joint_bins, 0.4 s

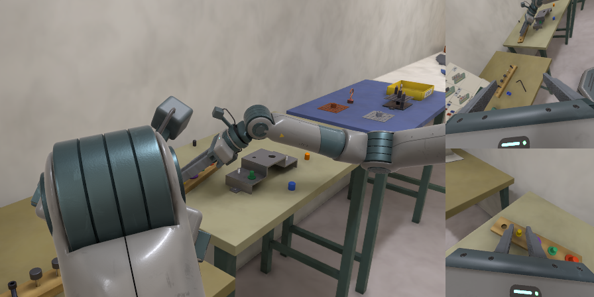R joints 60 17 -54 79 -137 58 15, 848 -5 39, 64 43 -64, 56 -83 0, 33. L joints -4 66 49 124 -78 88 -33, 460 464 261, 63 -47 -62, -75 -57 -33, 128. Torso joints 624. Base. Camera 103 716 544, 59 -71 -38, -76 -65 2

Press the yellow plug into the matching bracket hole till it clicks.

129 128 128 128 129 129 128 1 128 128 128 128 128 128 128 255 128 128 128 128
